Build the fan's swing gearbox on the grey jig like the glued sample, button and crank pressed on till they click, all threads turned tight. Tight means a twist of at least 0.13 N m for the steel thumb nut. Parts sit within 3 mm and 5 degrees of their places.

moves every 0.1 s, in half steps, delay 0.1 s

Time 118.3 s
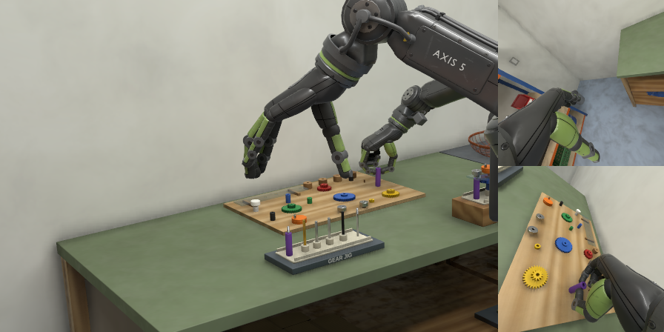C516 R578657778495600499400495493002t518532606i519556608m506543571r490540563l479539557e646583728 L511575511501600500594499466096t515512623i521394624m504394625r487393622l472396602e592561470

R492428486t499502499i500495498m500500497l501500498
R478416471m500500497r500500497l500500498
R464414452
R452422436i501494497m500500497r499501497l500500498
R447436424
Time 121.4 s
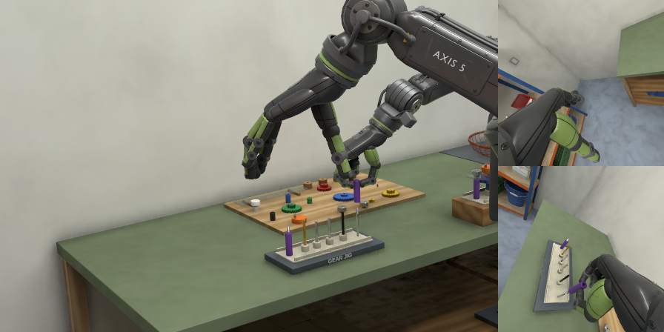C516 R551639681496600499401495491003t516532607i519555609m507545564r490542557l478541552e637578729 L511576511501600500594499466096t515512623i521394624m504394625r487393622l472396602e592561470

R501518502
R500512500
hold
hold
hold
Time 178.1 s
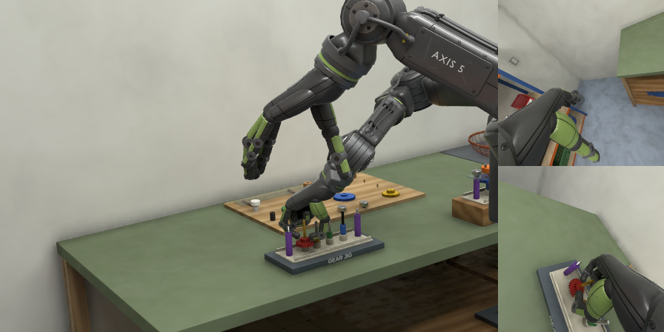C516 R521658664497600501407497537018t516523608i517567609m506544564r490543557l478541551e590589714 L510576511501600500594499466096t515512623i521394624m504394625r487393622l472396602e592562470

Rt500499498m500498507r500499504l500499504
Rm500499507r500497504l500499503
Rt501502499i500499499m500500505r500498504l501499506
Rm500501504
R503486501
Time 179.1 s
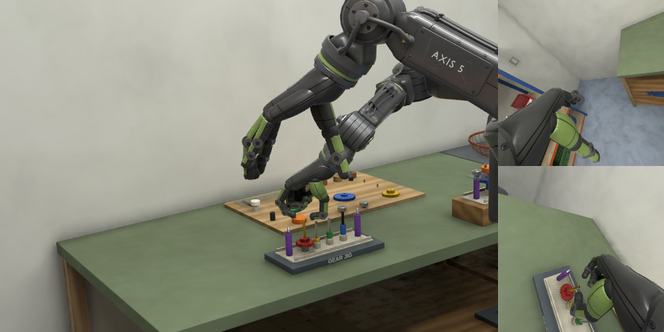C516 R521642664497600501407497537017t517524606i517569608m506544574r490540565l479539559e591581716 L510576510501600500594499466096t515512623i521394624m504394625r487393622l472396602e592561470

R514416531499496498500
R527452568499492498500
R537480592500490500500
R544492600501490502500
R546498599500490500500
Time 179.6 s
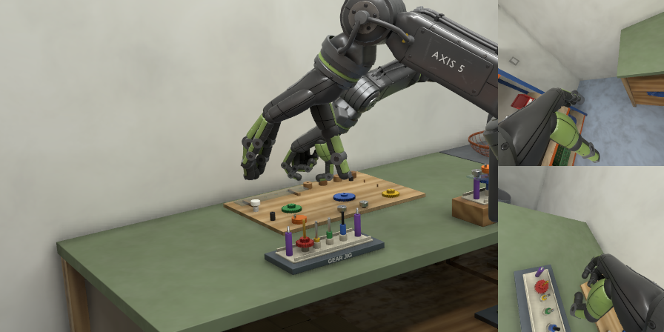C516 R528630682497600501405497530017t517524606i517569608m506544574r490540566l479539559e611576725 L510576511501600500594499466096t515512623i521394624m504394625r487393622l472396602e592561470

R548500595500490500500
R550498594500490500500
R552498595500490500500
R554498593500490500500
R556500592500490500500
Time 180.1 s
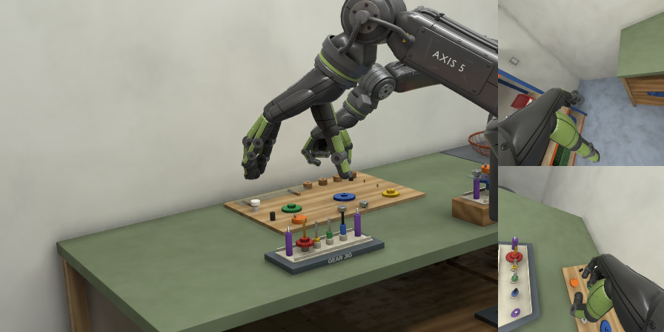C516 R541630707497600500402497521017t517524606i517569608m506544574r490540566l479539559e638578729 L511576511501600500594499466096t515512623i521394624m504394625r487393622l472396602e592561470

R559500590500490500500
R560500588502490499500
R563498586502490499500
R565500585500488500500
R567504583501488502500
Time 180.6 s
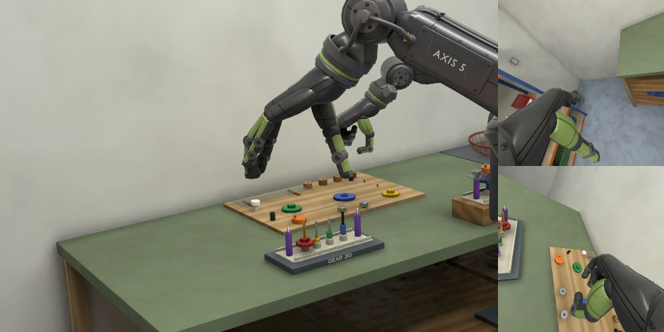C516 R558630730497600499401497512017t517524606i517569608m506544574r490540566l479539559e659579726 L511575511501600500594499466096t515512623i521394624m504394625r487393622l472396602e592561470

R567512581503490501500e548508483
R567522576502490499500e540512485 Le495506499
R568534571502490499500
R563546565500490500500
R560566557501492497500
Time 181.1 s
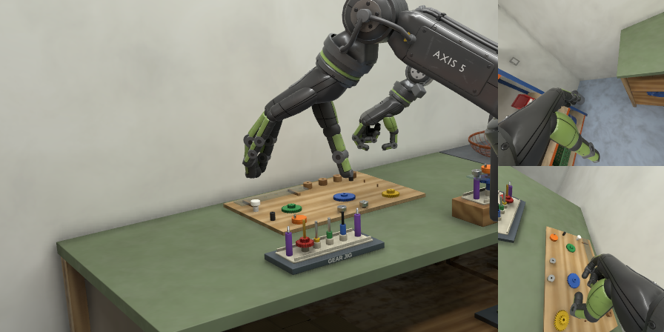C516 R576638750496600499400496503017t517524606i517569608m506544574r490540566l479539559e669581722 L511575511501600500594499466096t515512623i521394624m504394625r487393622l472396602e592562470

R547570547502494499500
R533574531502494499500
R518566517
R506550506
R500530500
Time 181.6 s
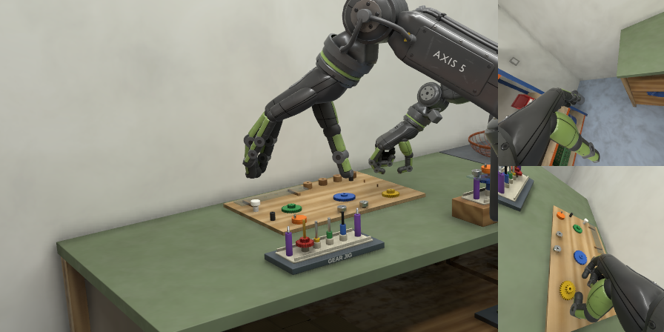C516 R584656758497600500400497499017t517524606i517569608m506544574r490540566l479539559e667581722 L511575511501600500594499466096t515512623i521394624m504394625r487393622l472396602e592562470

R499512498
hold
R500498500
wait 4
R496500498
hold
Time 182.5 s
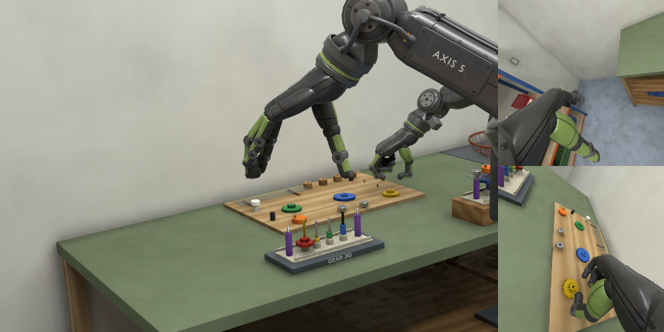C516 R584658758497600500400497499017t517524606i517569608m506544574r490540566l479539559e666581723 L511575511501600500594499466096t515512623i521394624m504394625r487393622l472396602e592562470

R498498497
R499498498
hold
R500500500
R499508498
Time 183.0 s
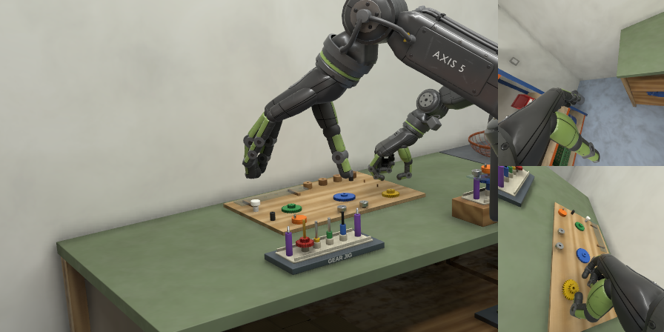C516 R584658758497600500400497499017t517524606i517569608m506544574r490540566l479539559e666581723 L511575511501600500594499466096t515512623i521394624m504394625r487393622l472396602e592562470

R497518499498500501500
R497524499
R498526501
R500522500
R500514500
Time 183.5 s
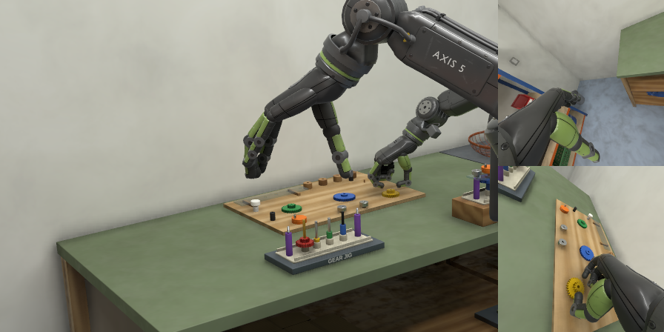C516 R583664758496600499400496499017t517524606i517569608m506544574r490540566l479539559e663581724 L511575511501600500594499466096t515512623i521394624m504394625r487393622l472396602e592562470

R499508498
hold
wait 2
Rt500505500i500495500
R500496500
hold
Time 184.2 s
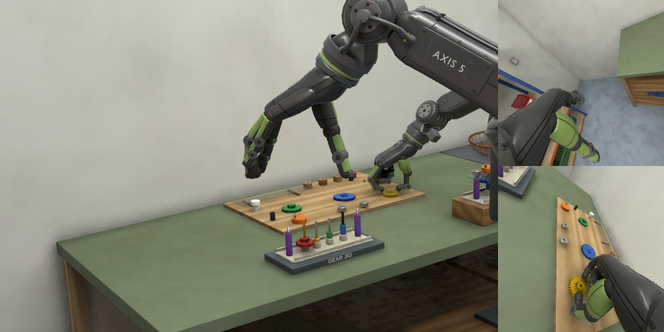C516 R583665758496600499400496499012t517527606i517566608m506544574r490540566l479539559e662581724 L511575511501600500594499466096t515512623i521394624m504394625r487393622l472396602e592562470

Ri501495500
Rt500501500i500495500
Rt500499500i500495500
Rt500496500i501495500
Rt501500500i500499499
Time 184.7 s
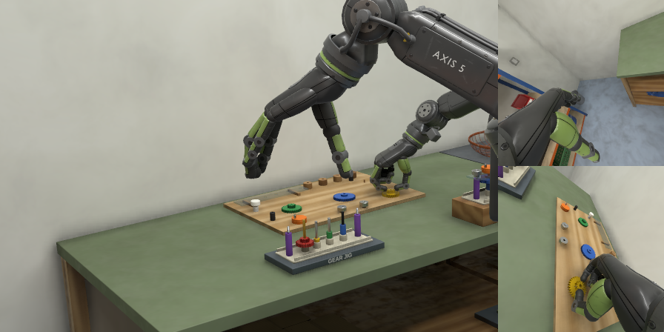C516 R583665758496600499400496499008t517529606i518561608m506544574r490540566l479539559e663581724 L511575511501600500594499466096t515512623i521394624m504394625r487393622l472396602e592562470

Rt501504499i501497498m500500499r500500499l500501499
Rt501507498i501497497m500500497r500500497l500500497
Ri501496498l501500497
Ri501494497m500500497r500500497l501500497
Rm500500497r500500497l501501497
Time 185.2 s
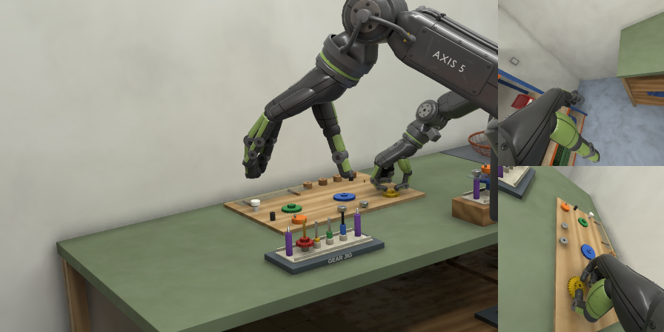C516 R583665758496600499400496499007t518530607i519561608m506544571r490540563l479539556e663581724 L511575511501600500594499466096t515512623i521394624m504394625r487393622l472396602e592562470

Ri500494498m500500497
Rt499503498m500500497r500500497l500500498
Rm500500497r500501497l500500498
Rt499502498i501496498m500500497
Rt499501499m500501498l500501499
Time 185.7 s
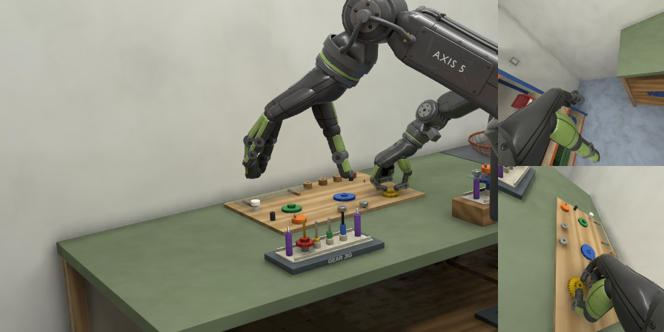C516 R583665758496600499400496499007t518531607i518561608m506544566r490541559l479540553e663581724 L511575511501600500594499466096t515512623i521394624m504394625r487393622l472396602e592562470

R500498500m500501500r500501500l500501500
R500496500m500500501r500501501l500501501
R500488500m500500502
R499474498
R495454496
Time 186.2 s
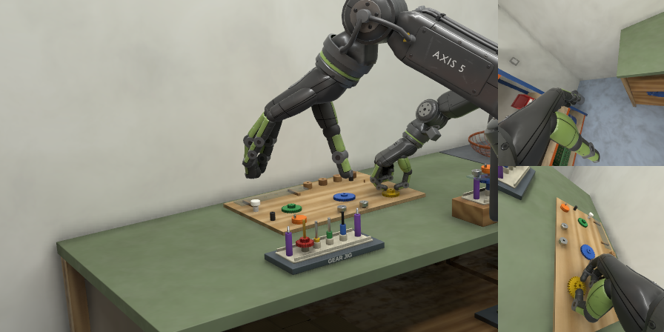C516 R583663758496600499400496499007t517530607i518561608m506544567r490542559l479541554e664581724 L511575511501600500594499466096t515512623i521394624m504394625r487393622l472396602e592562470

R489434493
R478420483500504500500
R462414472500506500500
R446416460500508500500
R435428450500508500500
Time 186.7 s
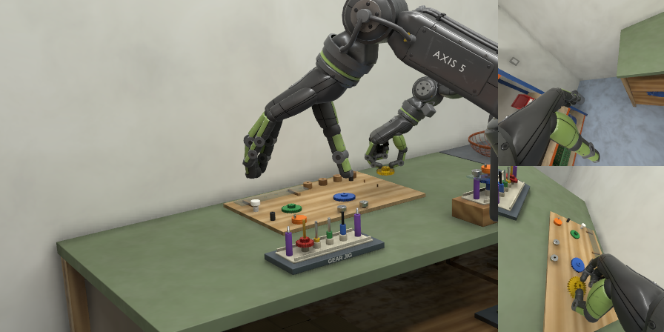C516 R575642752496600500400496503007t517530607i518561608m506544567r490542559l479541554e667580723 L511575511501600500594499466096t515512623i521394624m504394625r487393622l472396602e592562470

R430438442500510500500
R427450434500510500500
R426460428498510501500t500502498i501495498
R429470421498512501500
R432478418498512501500
